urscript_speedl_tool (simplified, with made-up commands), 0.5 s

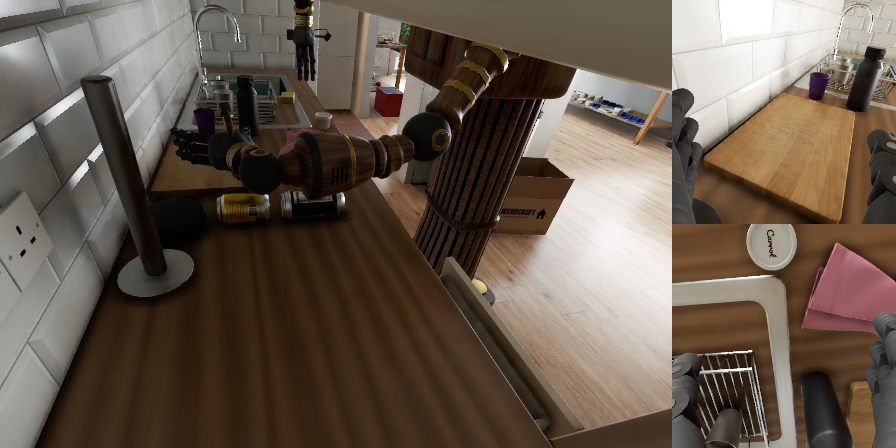R -102 260 1331, 0 100 0, 23 0 -97, 126, tips 0 -75 145, 23 74 147, 0 74 147, -23 74 147. L -250 287 720, -59 7 80, 80 -2 60, 126, tips 0 76 145, 23 -74 147, 0 -74 147, -23 -74 147. Camera 1374, 4 57 82, 100 -7 0

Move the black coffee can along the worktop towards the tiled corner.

right: speedl(in_tool([0.000, 0.000, 0.000, 0.00, 0.00, 0.00]), a=5)
right: rq_move(0)
right: set_thumb([0.000, 0.000, 0.000])
right: set_index([0.000, 0.000, 0.000])
right: set_middle([0.000, 0.000, 0.000])
right: set_ring([0.000, 0.000, 0.000])
left: speedl(in_tool([-0.029, 0.046, -0.035, 0.26, -0.37, -0.14]), a=5)
left: rq_move(61)
left: set_thumb([0.000, -0.033, 0.001])
left: set_index([0.000, 0.039, 0.001])
left: set_middle([0.000, 0.039, 0.001])
left: set_ring([0.000, 0.039, 0.001])
